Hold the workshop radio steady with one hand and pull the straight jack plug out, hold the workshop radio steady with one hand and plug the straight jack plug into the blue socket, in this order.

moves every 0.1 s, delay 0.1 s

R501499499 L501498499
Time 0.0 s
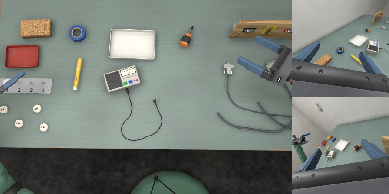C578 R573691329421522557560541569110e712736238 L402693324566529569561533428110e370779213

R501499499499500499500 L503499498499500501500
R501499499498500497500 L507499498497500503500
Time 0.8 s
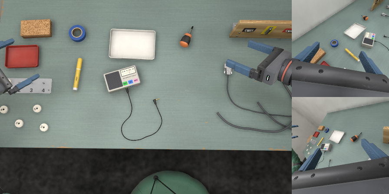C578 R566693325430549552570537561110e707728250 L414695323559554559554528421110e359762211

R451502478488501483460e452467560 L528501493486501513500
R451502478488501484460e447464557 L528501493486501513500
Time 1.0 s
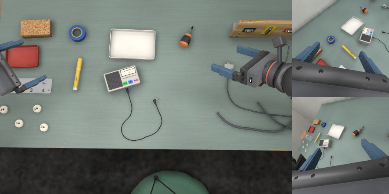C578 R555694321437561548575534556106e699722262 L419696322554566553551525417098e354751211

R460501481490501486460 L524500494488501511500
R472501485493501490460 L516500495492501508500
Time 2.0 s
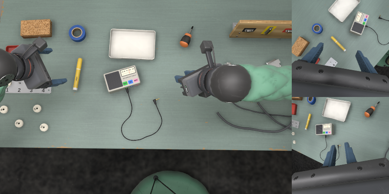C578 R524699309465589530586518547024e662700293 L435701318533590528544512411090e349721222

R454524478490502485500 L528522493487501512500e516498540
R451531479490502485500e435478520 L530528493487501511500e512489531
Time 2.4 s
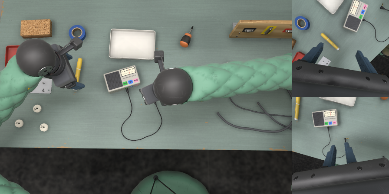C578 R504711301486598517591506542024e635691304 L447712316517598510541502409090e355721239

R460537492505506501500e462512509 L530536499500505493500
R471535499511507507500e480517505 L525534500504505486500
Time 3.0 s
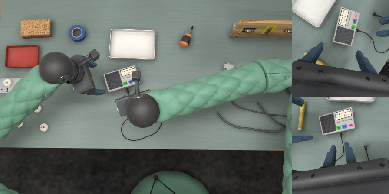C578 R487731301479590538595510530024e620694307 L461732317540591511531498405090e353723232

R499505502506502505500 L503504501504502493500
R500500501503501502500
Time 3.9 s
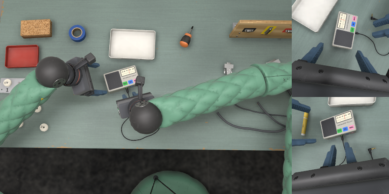C578 R486734302475586545595514528024e621697307 L462734317548587514528500404090e350723225

hold
R501498499
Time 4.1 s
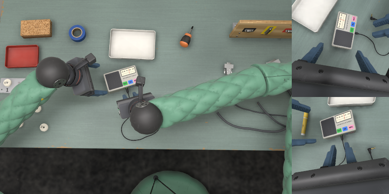C578 R486733302475586545595514528024e622697307 L462734317548587514528500404090e350723225

hold
hold
R501501500 L503500498
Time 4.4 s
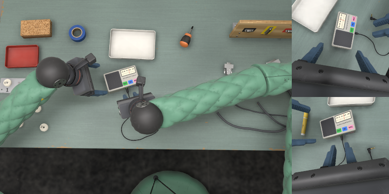C578 R486733302475586545595514528024e622697307 L462734317548587514528500404090e350723225

R502505501 L506504498
R501512503500499501500 L511512498500499500500
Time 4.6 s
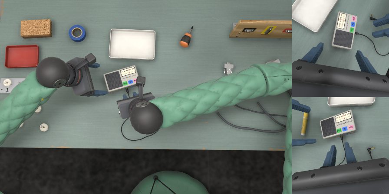C578 R486734302475586545595514528024e622697307 L462734317548587514528500404090e350723225

R498519506 L514519499
R496524509500499500500 L516524500
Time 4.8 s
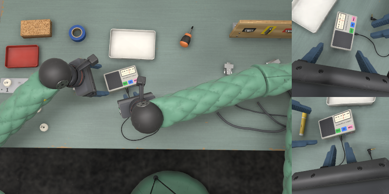C578 R487736303474586545595514528024e623699307 L464736317548587514529500404090e351724226

R494525511 L515525502
R495520509 L511520502
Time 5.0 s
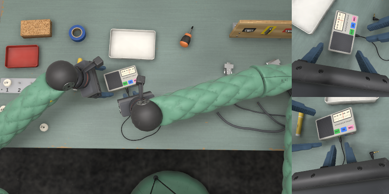C578 R486741305474586544595514529024e622703307 L467742317548587514529500404090e352727227

R497513505 L507513501
R499505501 L504505499
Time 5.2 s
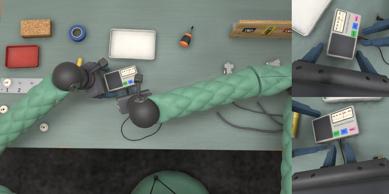C578 R484746308474586544595514529024e622706307 L470747318548587514529500404090e353730229

R500501500
hold
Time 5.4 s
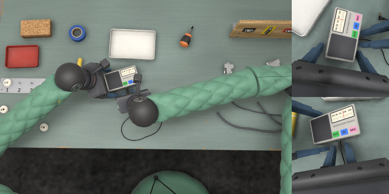C578 R484748308474586544595514529024e621707307 L470749318548587514529500404090e353731229

R501499499500500500476 L501498500500500500460
R501498499 L501498500500500500460
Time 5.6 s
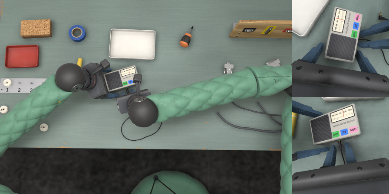C578 R484748308474586544595514529024e621707307 L471749317548587514529500404090e353731229

L501498499500500500460
L501498499500500500490
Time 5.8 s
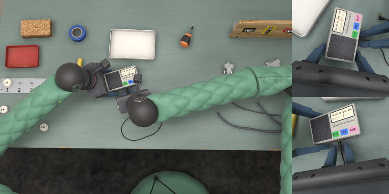C578 R484748308474586544595514529009e621707307 L471749318548587514529500404070e353731229

L501498499501500500490
L501498499501500500490
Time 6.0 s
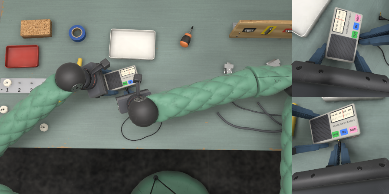C578 R484748308474586544595514529006e621707307 L471749318548587514529500404070e353731229

R501498499
hold
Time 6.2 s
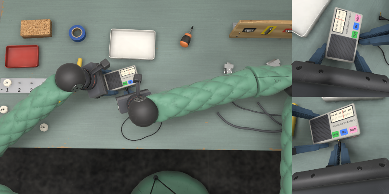C578 R484748308474586544595514529006e621707307 L471749318548587515529500404070e353731229

L501498499500500500500
hold
R501498498 L500498500
R501498497 L500498501501499500500
R501499495
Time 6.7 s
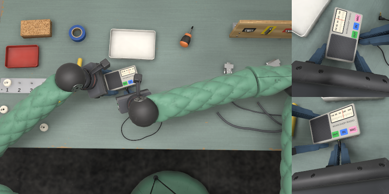C578 R484748308474586544595514529006e622707307 L471749318548587514529500404070e353731229

R502498494e498499500
R503498493
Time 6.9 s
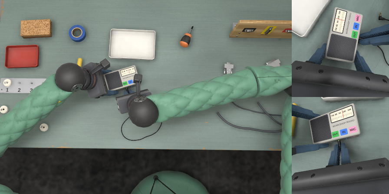C578 R484748308474586545595514529006e621707307 L471749318548587514529500404070e353731229

R503498492 L500498500500499500500
R503498490
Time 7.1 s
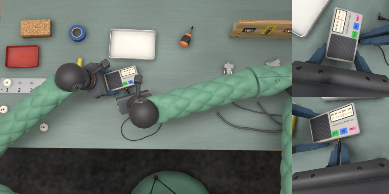C578 R484748307474586545595514529006e622706307 L471749318548586514528500404070e353731229

R504498489500500500500 L500498500
R505498490
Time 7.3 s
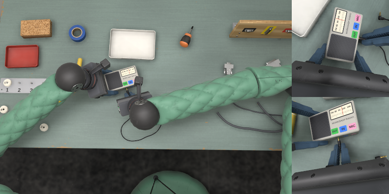C578 R485748306474586544595514529007e622706307 L471749318548587514529500404070e353731229

R505499493
R507499496
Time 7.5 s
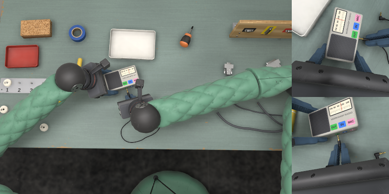C578 R485748304474586545595514529007e622706307 L471749318548587514529500404070e353731229

R510499499
R510498502
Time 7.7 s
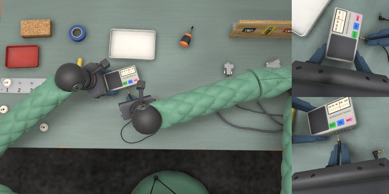C578 R487748303474586545595514529007e623706307 L471749318548587514529500404070e353731229

R509498504
R506498505
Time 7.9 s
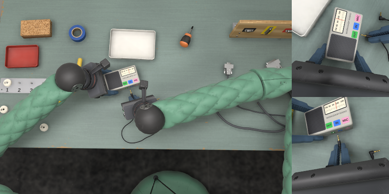C578 R489748303474586544595514529007e625707306 L471749318548587514529500404070e353731229

R503499504
hold
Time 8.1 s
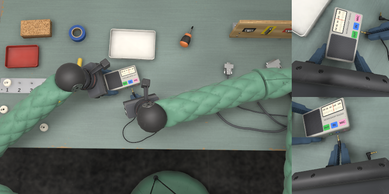C578 R490748305474586544595514529007e627707306 L471749318548587514529500404070e353731229

hold
hold
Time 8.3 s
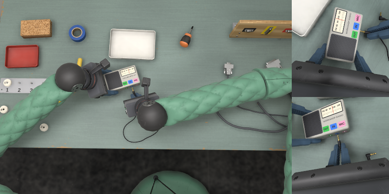C578 R490748305474586544595514529007e627707306 L470749318548587514529500404070e353731229

R500498500
R500498500499499500500
R499498501
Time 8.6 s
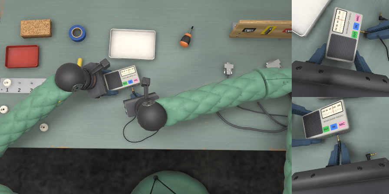C578 R490748305474586544595514529007e627707306 L471749318548587514529500404070e353731229

R499499502
R499499503 L501498499
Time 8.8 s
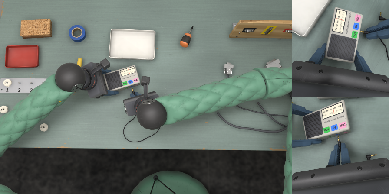C578 R490748306474586543594514530007e627707306 L471749318548587514529500404070e353731229

R500498504 L501498498500501500500
R499498504 L502498497
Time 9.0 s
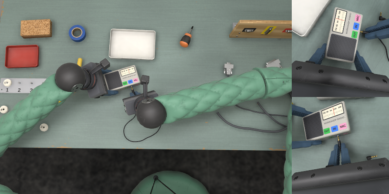C578 R489748307474586543595514529007e627707306 L470749318548587514529500404070e353731229

R499498505501501500500 L503499497500502500500
R499498506 L503499496
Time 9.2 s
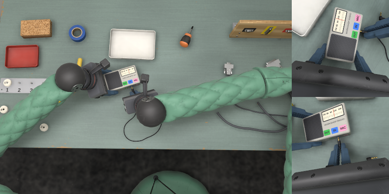C578 R489748308474586543595514529007e627707306 L471749318548587515529500404070e353731229

R499498506502500501500 L503499495500503500500
R499498507 L504499493500504499500
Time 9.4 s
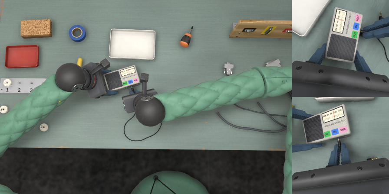C578 R489748308474586543595514529007e627707306 L471749318548587515530500404070e353731229

R499497508 L504499493499505500500
R498498508502501501500 L504499493499506500500
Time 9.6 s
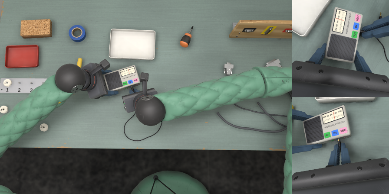C578 R489748309474586544595514529007e627707306 L471749317548586515529500404070e353731228

L503499494499505500500
R499498503 L503499495499504500500
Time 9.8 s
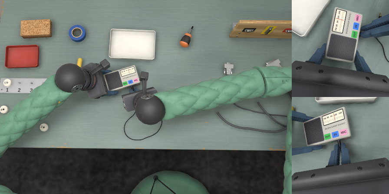C578 R489748310474586544595514529007e627707306 L471749317548586515529500404070e353731228

R500498502501500500500e498500500 L503499497499503500500
R500499500500499500500e499499500 L502499499500501500500e502505503
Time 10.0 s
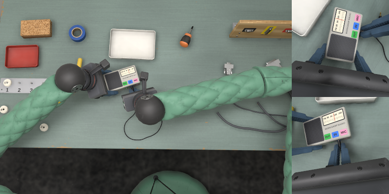C578 R489748310474586544595514529007e627707306 L471749317548586515529500404070e353730228

R500499498 L501499500500500500500
hold
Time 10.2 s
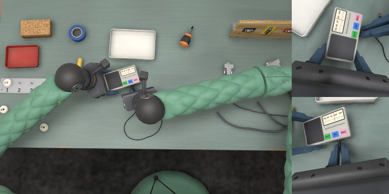C578 R489748310474586544595514529007e627706306 L471749318548587515529500404070e353730228

hold
hold
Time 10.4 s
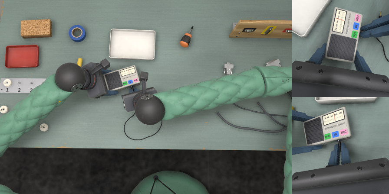C578 R489748310474586544595514529007e627706306 L470749318548587514529500404070e353731229

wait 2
R500498499500500500533 L501498499500500500520
hold
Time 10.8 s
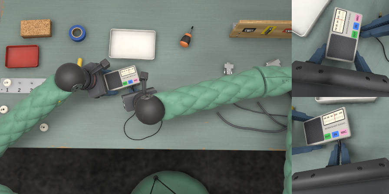C578 R489748310474586544595514529007e627706306 L470749318548587514529500404070e353731229

hold
hold
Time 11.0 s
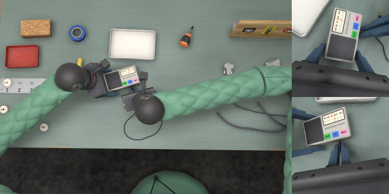C578 R488748310474586544595514529008e626706306 L471749318548587514528500404089e353731229

hold
hold
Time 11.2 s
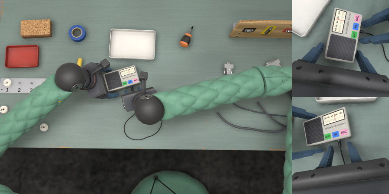C578 R488748310474586544595514529040e626706306 L471749318548587514529500404090e353731229

R501498498
R502495497 L499495499
R504490495 L496490498
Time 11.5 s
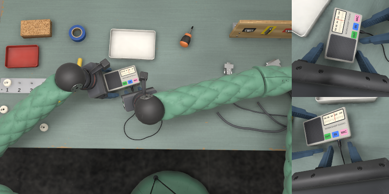C578 R488748309474586544595514529040e626706306 L471749318548587514529500404090e353731229

R506482491 L492481496
R508474487 L488474494
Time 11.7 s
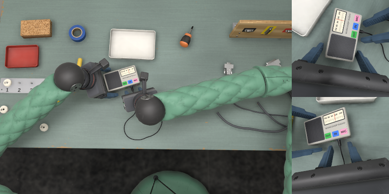C578 R489747309474586544595514529040e627705306 L470747318548587514529500404090e353730228

R509467485 L485468494
R510463484 L484463494
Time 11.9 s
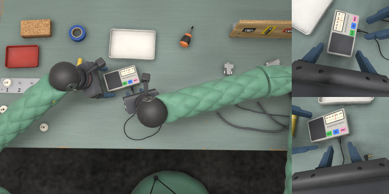C578 R490742306474586544595514529040e628702306 L467742317548587514529500404090e351727227

R510461485e505479499 L485460494
R509463486e505479499 L487462494
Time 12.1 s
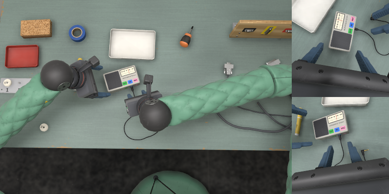C578 R492734303474586544595514529040e629698306 L463735316548586514529500404090e350723225

R506471490e502484499 L491471496
R504482493 L494482497
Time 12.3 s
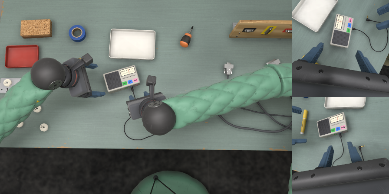C578 R494726300474586544595514529040e630693305 L460727314548586514529500404090e349719223

R503490497 L497490499
hold
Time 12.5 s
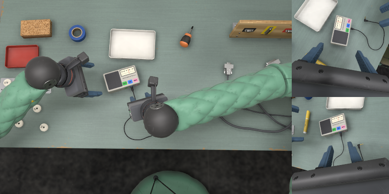C578 R495722299474586544595514529040e630690305 L459723314548586514529500404090e349719224

R501499499
hold
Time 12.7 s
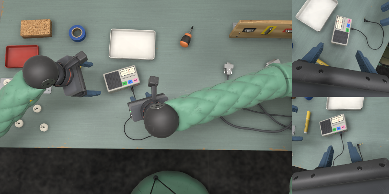C578 R495722299474586544595514529040e630690305 L458722314548587514529500404090e349719224

hold
hold
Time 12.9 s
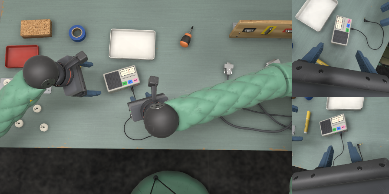C578 R495722299474586544595514529040e630690305 L459722314548587514529500404090e349719224

hold
hold
